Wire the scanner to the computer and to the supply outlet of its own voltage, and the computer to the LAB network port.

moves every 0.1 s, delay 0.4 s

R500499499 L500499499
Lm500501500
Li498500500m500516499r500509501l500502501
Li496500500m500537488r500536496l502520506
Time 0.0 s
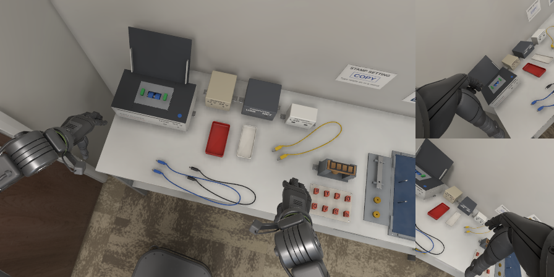C572 R546688271500600500533500594081t513490603i518589604m503590605r489590602l476588586e561651177 L427682310500600500467500406081t513510603i518411604m503410605r489410602l476412586e359650242

Li496500500m501547468r502553473l505545497
L499500498i497500500m502535463r502543457l506551473
Lm501515474r502519463l503531461
Ll502510471
Lm500501495l500500487
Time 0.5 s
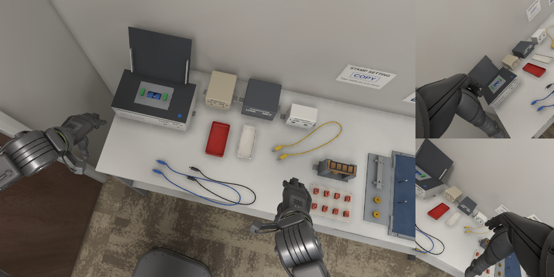C572 R546688271499600500533500594081t513490603i518589604m503590605r489590602l476588586e561651177 L427682310500600500467500406073t513510603i515411604m503439599r489435601l478425591e359650242

Lm500500496r500500496l501500495
Rm500499500 Lr500499497l500499497
Ri498500500m500484499r500491501l500498501 Ll500500499
Ri496500500m500463488r500464495l502480506 Lr500500499
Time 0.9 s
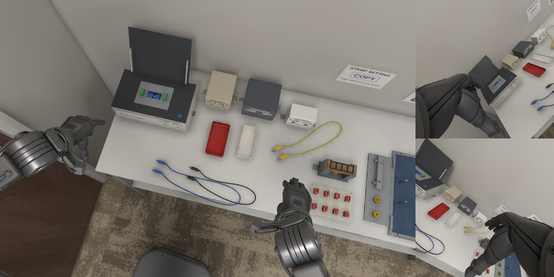C572 R546688271500600500533500594081t513490603i518589604m503590605r489590602l476588586e561651177 L427683310500600500467500406061t513511603i513411604m505463566r491466559l482468554e359650242

Ri496500500m501453468r502447473l505455497
Ri497500500m502465463r502458456l506449473
Rm501485474r502481463l503469461
Rr501497482l501490471
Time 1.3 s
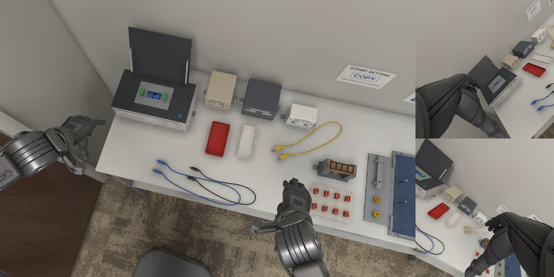C572 R546688271500600500533500594078t513490603i516589604m503571603r489576603l477582589e561651177 L427683310500600500467500406061t513511603i513411604m505463563r491466556l482467551e359650242

Rm500499495l500500487
Rm500500496r500500496l501500495
B503497505
B510490517
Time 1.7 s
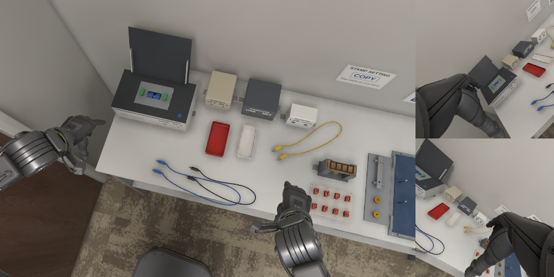C572 R546688271500600500533500594061t513489603i513589604m505537567r492534560l482533555e561651177 L427683310500600500467500406061t513511603i513411604m505463563r491466556l482468551e359650242

B521481534
B531473550
B538467561
B542464567
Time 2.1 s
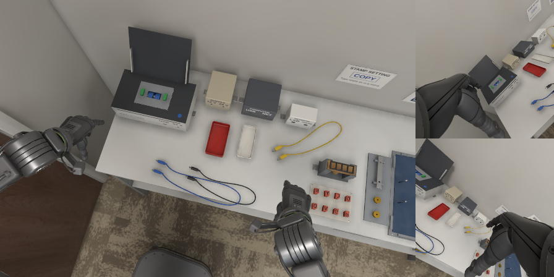C572 R546688272500600500532500595061t513489603i513589604m505537563r492533556l482533550e562651178 L426682310500600500468500405061t513511603i513411604m505463563r491466556l482468551e359650242

B543463569
B541465566
R496498496 B535469557
B527476545
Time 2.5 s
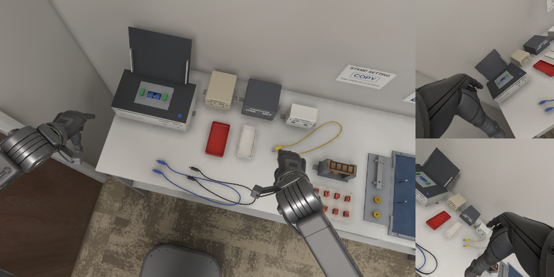C572 R545688296499600500518500598061t513489603i513589604m505537563r492533556l482533550e573651201 L421683315500600500482500402061t513511603i513411604m505463563r491466556l482468551e364650238

B518484529
B508493513
hold
hold
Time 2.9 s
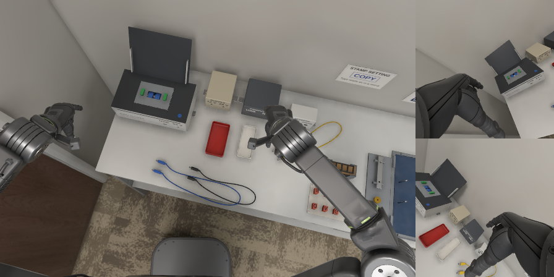C572 R539688324499600499499501600061t513489603i513589604m505537563r492533556l482533550e584651236 L414683320500600500501500400061t513511603i513411604m505463563r491466556l482468551e372650232

hold
hold
hold
hold
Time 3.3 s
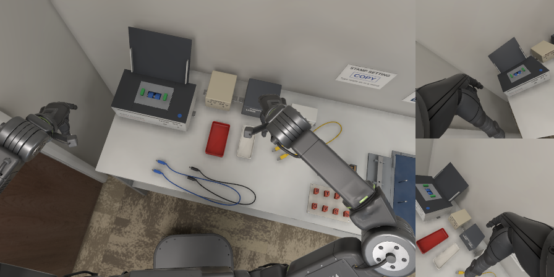C572 R536688328500600500496500600061t513489603i513589604m505537563r492533556l482533550e586651246 L411682319500600500504500400061t513511603i513411604m505463563r491466556l482468551e374650231

hold
hold
hold
hold
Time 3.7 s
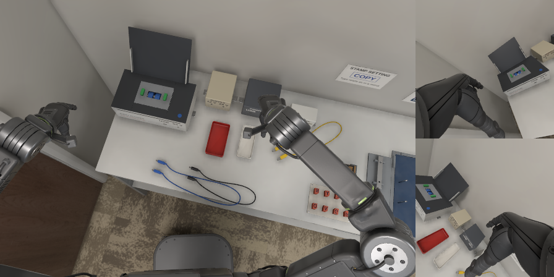C572 R536688328500600499496501600061t513489603i513589604m505537563r492533556l482533550e586651246 L411683320500600500504500400061t513511603i513411604m505463563r491466556l482468551e374650231

hold
hold
L496501498500498499500
L485504496499495497500
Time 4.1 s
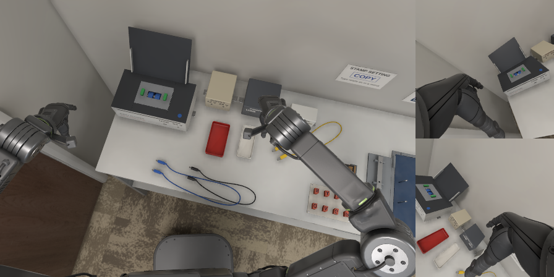C572 R536688328500600500496500600061t513489603i513589604m505537563r492533556l482533550e586651246 L411682319500600500504500400061t513511603i513411604m505463563r491466556l482468551e374650231

L469511493499490494500e488510489
L453520489497484490500e481517482
L441531484496478486500e475526476
L435545479493475482500e471536474
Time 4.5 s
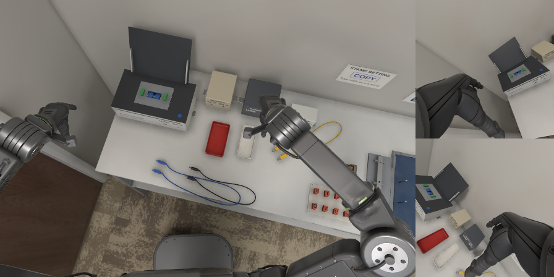C572 R536688328500600500496500600061t513489603i513589604m505537563r492533556l482533550e586651246 L410683320501600500506500400061t513511603i513411604m505463563r491466556l482468551e374650231

L436561475491473478500e469547473
L446578472488472474500e469557475
L464593471485473471500e472567479
L489605473484479471500e477576487
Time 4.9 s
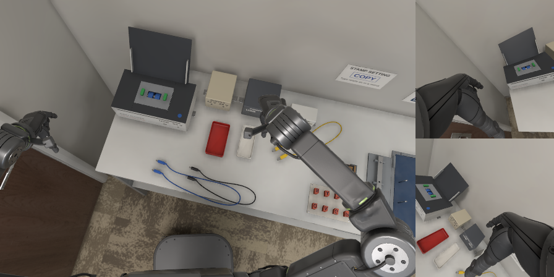C572 R536688328500600500496500600061t513489603i513589604m505537563r492533556l482533550e586651246 L391693315517598497529492405061t513511603i513411604m505463563r491466556l482468551e365659223

L516613481486491475500e484585499
L543613493494508485500e493591511
L564604504504525496500e504593524
L583587512515536504500e514591530
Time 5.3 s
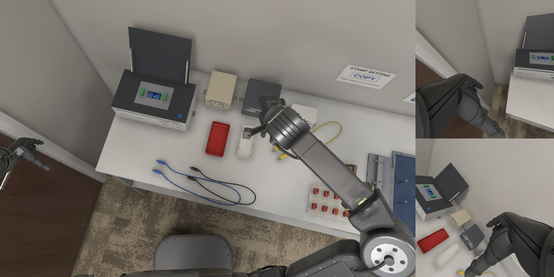C572 R536688328500600500496500600061t513489603i513589604m505537563r492533556l482533550e586651246 L378718306547588494549468419061t513511603i513411604m505463563r491466556l482468551e356675216

L596568516522541507500e524581538
L603548516525541507500e530570539
L603530513526538507500e533557539
L595516509525534505500e533545536
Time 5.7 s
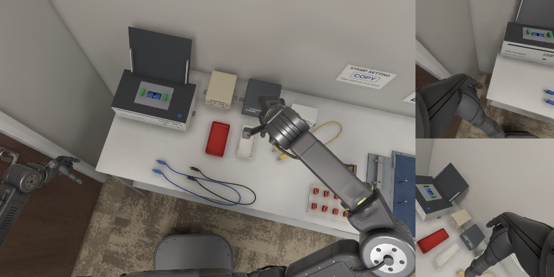C572 R536688328500600500496500600061t513489603i513589604m505537563r492533556l482533550e586651246 L392757304560578482532457416061t513511603i513411604m505463563r491466556l482468551e353706217

L582506505523528504500e530534530
L563500502519522502500e524524523
L542498500513514501500e517515515
L522498500508508501500
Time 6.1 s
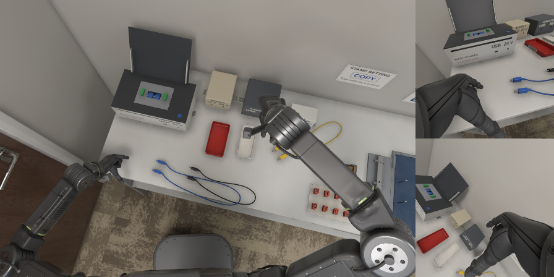C572 R536688328500600500496500600061t513489603i513589604m505537563r492533556l482533550e586651246 L431775310542589482485487402061t513511603i513411604m505463563r491466556l482468551e365736234

hold
hold
hold
hold
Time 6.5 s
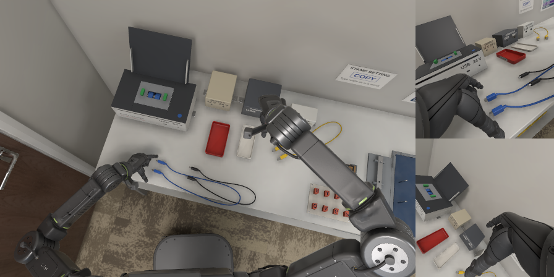C572 R537688328500600500496500600061t513489603i513589604m505537563r492533556l482533550e586651246 L448775311537592489465503406061t513511603i513411604m505463563r491466556l482468551e371742239

hold
L499499498
hold
hold
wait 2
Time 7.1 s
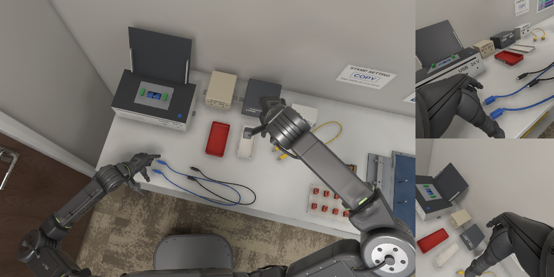C572 R536688328500600500496500600061t513489603i513589604m505537563r492533556l482533550e586651246 L449775311536593491464505407061t513511603i513411604m505463563r491466556l482468551e372743240

R501499498500501501500
R506500497499505505500
R514501496498512511500e508503492 L500499499
R524502495496520518500e513506485
R533504493494528527500e518509479
R540506490492536535500e523516474
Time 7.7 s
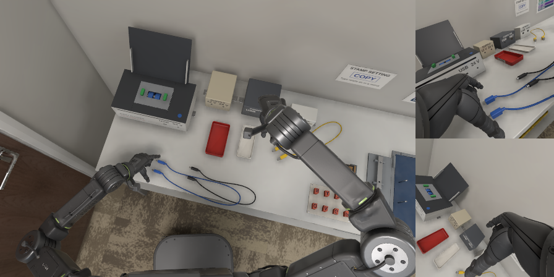C572 R536688328499600500496500600061t513489603i513589604m505537563r492533556l482533550e586651246 L449775311536593491464505407061t513511603i513411604m505463563r491466556l482468551e372743240

R544509489489543544500e527522469
R546513488486549552500e529530468
R544518489482553560500e530538467
R540525491476555567500e529546471
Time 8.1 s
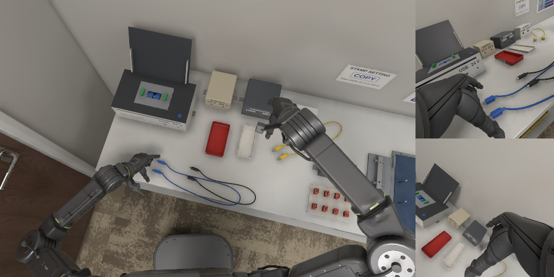C572 R543689327479598497516506599061t513489603i513589604m505537563r492533556l482533550e590653242 L449775311536593491464505407061t513511603i513411604m505463563r491466556l482468551e372742240

R532532495469555573500e526554477
R520538499462552577500e522560485
R504544503454547579500e517565495
R486549507447539580500e512567505
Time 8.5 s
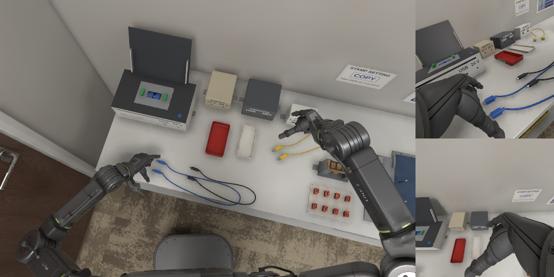C572 R557692324428569511552543573061t513489603i513589604m505537563r492533556l482533550e601664230 L449775311536593491464505407061t513511603i513411604m505463563r491466556l482468551e372742240

R467552510440531578500e505568516
R449553510435521572500e499563526
R435551508432511565500e492557534
R423547504433503556500e486547542
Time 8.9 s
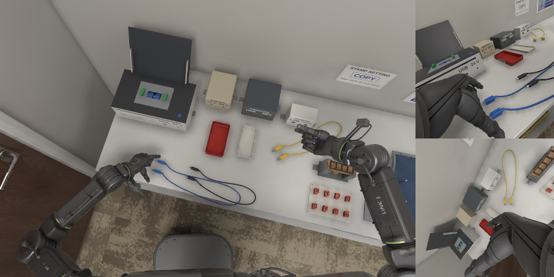C572 R565702325414502552511598514061t513489603i513589604m505537563r492533556l482533550e609684223 L449775311536593491464505407061t513511603i513411604m505463563r491466556l482468551e372743240

R416542498434496547500e482538545
R415537491436492537500e479529545
R419531486440489529500e478520544
R426525482446488521500e477514542
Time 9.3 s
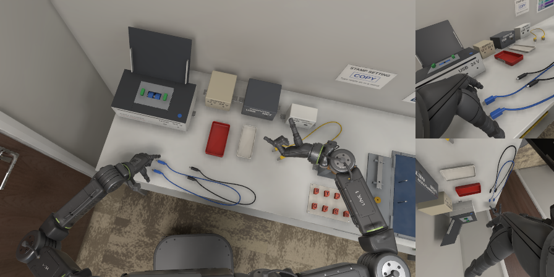C572 R548722330445492583423543453061t513489603i513589604m505537563r492533556l482533550e608711235 L449775311536593491464505407061t513511603i513411604m505463563r491466556l482468551e372743240

R436520481452488515500e478508538
R447516481459489510500e480504532
R458513483467490506500e483501526
R470509485475493504500e487500519
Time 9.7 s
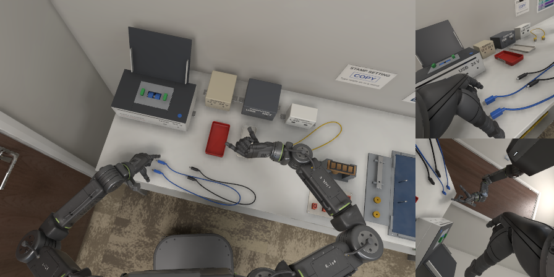C572 R519736327434526570426463444061t513489603i513589604m505537563r492533556l482533550e601719250 L449775311536593491464505407061t513511603i513411604m505463563r491466556l482468551e372742240

R481505489484495502500
R490503494
R496501497497499500500
hold
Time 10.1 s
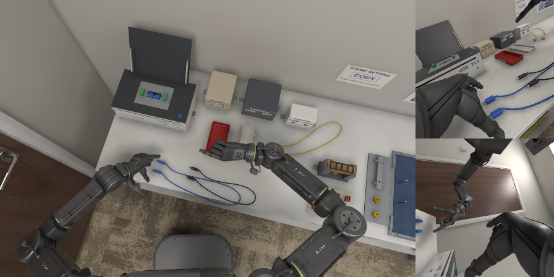C572 R500743320422545543439431461061t513489603i513589604m505537563r492533556l482533550e595720260 L449775311536593491464505407061t513511603i513411604m505463563r491466556l482468551e372742240

hold
R501499499
hold
hold
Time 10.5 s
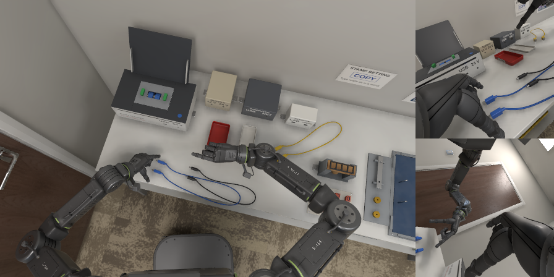C572 R496744318420549535441426467061t513489603i513589604m505537563r492533556l482533550e594720261 L449775311536593491464505407061t513511603i513411604m505463563r491466556l482468551e372742240

R501498498
hold
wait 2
R503496495t500501500i500499500 L497489500t500499500i500501500
R505494493501499500500t500506501i500494501 L495481500t500494501i500506501
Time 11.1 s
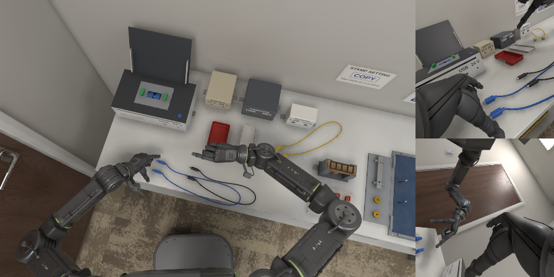C572 R497744318420549535441426467061t513489603i513589604m505537563r492533556l482533550e594720261 L449775311536593491464505407061t513511603i513411604m505463563r491466556l482468551e372742240

R499497494t500512501i500489501 L497482499t500488501i500511501
R490503498t500515501i500485501 L502493498499500499500t500485501i500515501
R488505500t500513500i500486500 L504507498t500487500i500514500
R492503501t500512500i500487500 L503517499t500488500i500513500
Rt500513500i500489500 L501515499t500487500i500512500
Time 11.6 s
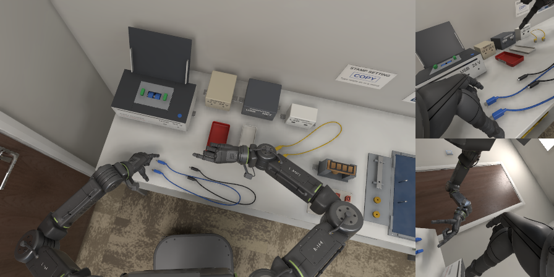C572 R497743317420549535441427467057t513492604i513586604m505537563r492533556l482533550e595719260 L448772312536593491464505407057t513508604i513414604m505463563r491466556l482468551e371741240

Rt500508500i500494500m500500499l500500499 L500508498t500488500i500512500
Rt500499500i500499500l500501500 Lt500491500i500505500
Rt500502500i500498500 Lt500496500i500505500
Rt500505499i500493499 Lt500497500
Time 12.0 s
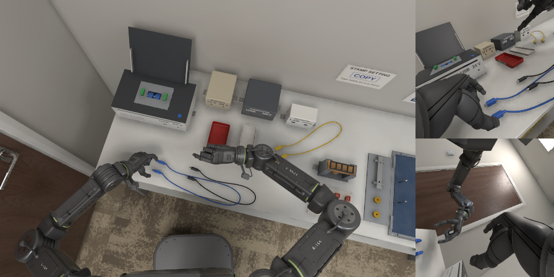C572 R494744317420548535441427466032t513508604i513568605m505537563r492533556l482533550e594720261 L449773311537592490464504407032t513492604i513432605m505463563r491466556l482468551e371742240

Rt501516497i501484497m501500498r500500498l500500498 Lt500499500i500502500
Rt500501500i499500500m500500501r500501500l500499500 Lt501490498i501509498m500500499r500500498l501499498
Ri499505501m500500501 Lt500497499i500503499m501500500r500500499l501500499
R499500499r500500501 Lt500490497i501510497m500500498r500500498l500500499
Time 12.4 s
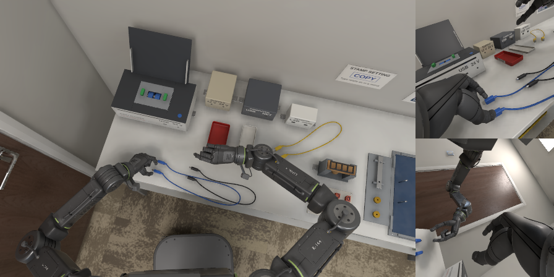C572 R494744317420548535441427466023t513514605i513563605m505537562r492533556l482533550e594720261 L449775311537592490464504407015t513480605i513441605m505464563r491466556l482468551e372742240

Lt499503501i499497501m500500501r500500501l500500501
Lm500500501
Li499494502m500500501
R500499498
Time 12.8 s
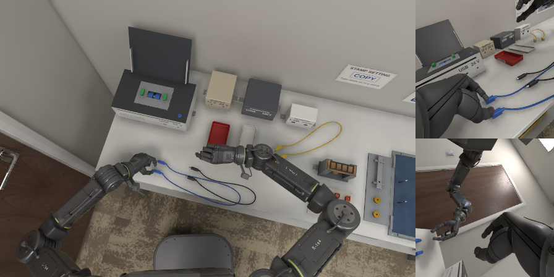C572 R494744317420548535441427466016t513519604i513559605m505537562r492534555l482532550e594720261 L449775311537592490464504407006t513474604i514448604m505464562r491466555l482467549e372742240

hold
L500502499501499500500
L499506499501497500500
L499512499500496500500
